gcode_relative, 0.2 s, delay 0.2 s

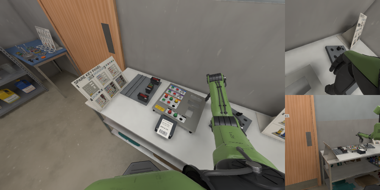R 502 -563 124, 2 12 -99, -30 -95 -12, 38, tips 15 20 125, 24 74 125, 6 73 125, -10 40 66. Base. Camera 127 -9 701, 64 -7 -76, -10 -99 0

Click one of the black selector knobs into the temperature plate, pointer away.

G91 G1 X-17.7 Y-11.7 Z-3.2 A-0.5 B0.7 C-8.4 S37.8
